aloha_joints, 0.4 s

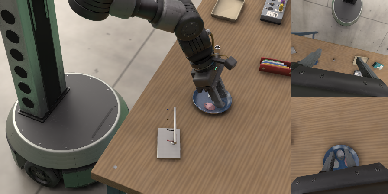R joints 78 24 -107 63 -43 -17 -56, 720 -242 25, 47 3 -88, 6 -100 0, 31. L joints 132 -13 -130 100 -34 32 -155, 456 -34 268, 0 0 -100, 0 100 0, 110. Torso joints 834. Camera 902 -1183 1013, -28 63 -73, 91 42 2
[2.305, -0.222, -2.277, 1.752, -0.589, 0.567, -2.714, 1.00, 1.360, 0.410, -1.859, 1.095, -0.751, -0.291, -0.981, 0.29, 0.834]

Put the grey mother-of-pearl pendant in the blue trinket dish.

[2.306, -0.222, -2.277, 1.752, -0.589, 0.566, -2.713, 1.00, 1.469, 0.493, -1.809, 1.302, -0.898, -0.335, -0.883, 0.54, 0.834]
